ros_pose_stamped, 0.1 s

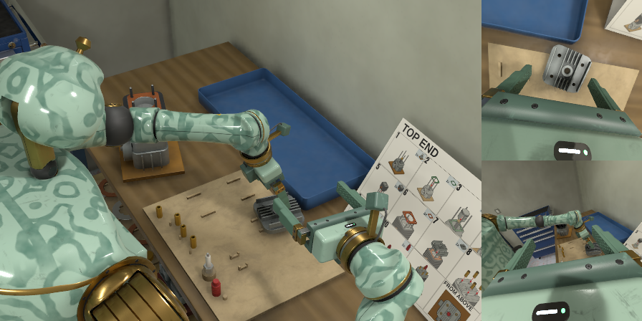R 423 -200 389, 24 97 -7, 97 -24 -9, 110. L 612 97 91, 31 -6 -95, -20 -98 0, 110. Base. Camera -153 -722 1109, 49 60 -64, 77 -64 -1
right_pose: {position: {x: 0.4234, y: -0.1997, z: 0.3889}, orientation: {x: -0.595, y: -0.426, z: -0.517, w: 0.444}}
right_gripper: {position: 0.1100}
left_pose: {position: {x: 0.6116, y: 0.0967, z: 0.0908}, orientation: {x: 0.982, y: -0.102, z: 0.158, w: 0.015}}
left_gripper: {position: 0.1100}
base: {forward: 0.0000, left: 0.0000, turn_left: 0.000}

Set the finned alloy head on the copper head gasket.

left_pose: {position: {x: 0.6160, y: 0.0809, z: 0.0758}, orientation: {x: 0.969, y: -0.177, z: 0.170, w: 0.030}}
base: {forward: -0.0002, left: -0.0001, turn_left: 0.000}
